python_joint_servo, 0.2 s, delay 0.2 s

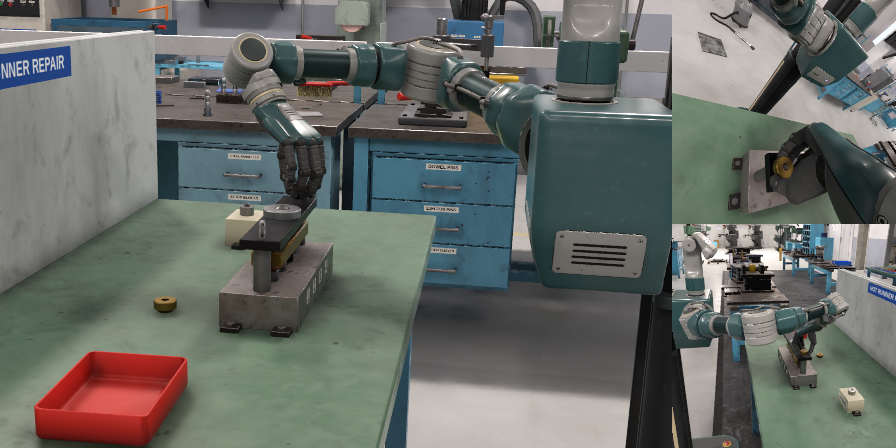R joints 109 53 -105 84 135 -108 -113, 461 -244 142, 1 2 -100, -86 51 0, 23, tips 16 29 124, 21 66 125, 4 67 126, -13 61 122, -27 63 109. Torso joints 574. Base. Camera 172 1201 450, 15 -96 -24, -99 -16 2
arm.servo_j([1.910, 0.931, -1.824, 1.474, 2.361, -1.892, -1.974])
arm.gripper.move(0.023)
arm.move_thumb(0.016, 0.029, 0.124)
arm.move_index(0.021, 0.066, 0.125)
arm.move_middle(0.004, 0.067, 0.126)
arm.move_ring(-0.013, 0.061, 0.122)
arm.move_little(-0.027, 0.063, 0.109)
torso.move(0.574)
base.move(0.000, 0.000, 0.000)

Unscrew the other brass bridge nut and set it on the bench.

arm.servo_j([2.069, 0.761, -2.079, 1.495, 2.277, -2.009, -2.573])
arm.gripper.move(0.009)
arm.move_thumb(0.016, 0.030, 0.124)
arm.move_index(0.021, 0.065, 0.125)
arm.move_middle(0.004, 0.066, 0.125)
